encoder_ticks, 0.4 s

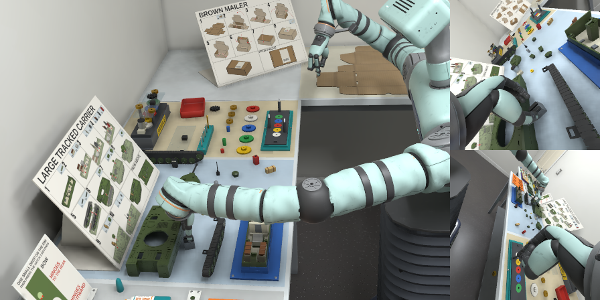R joints 14 78 37 120 149 -113 17, 387 -351 201, 0 0 -100, 54 84 0, 0, tips 18 37 68, 15 40 104, 5 36 62. L joints 88 47 -62 39 142 -87 -43, 692 242 50, 0 0 -100, -30 95 0, 30, tips 12 -18 104, 17 -60 105, 3 -61 105. Torso joints 149. Base. Camera 367 1271 919, 17 -84 -52, -98 -15 -9
2210,2941,2465,3411,3742,768,2239,0,18,37,68,15,40,104,5,36,62,3054,2587,1341,2489,3666,1058,1555,30,12,-18,104,17,-60,105,3,-61,105,149,0,0,2048

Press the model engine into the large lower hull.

2210,2941,2465,3411,3742,768,2239,0,18,37,67,14,40,105,5,37,62,3038,2574,1346,2475,3657,1070,1535,30,13,-18,105,17,-61,105,3,-61,106,149,0,0,2048
